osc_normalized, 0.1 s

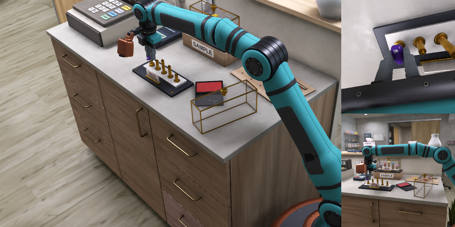R 806 530 928, 7 4 -100, -87 -48 -8, 20. Base. Camera -875 661 1971, 77 -8 -63, -19 -98 -10

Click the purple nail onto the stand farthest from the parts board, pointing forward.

[0.000, 0.000, -0.018, 0.000, 0.000, 0.000, 0.99, 0.000, 0.000, 0.000]
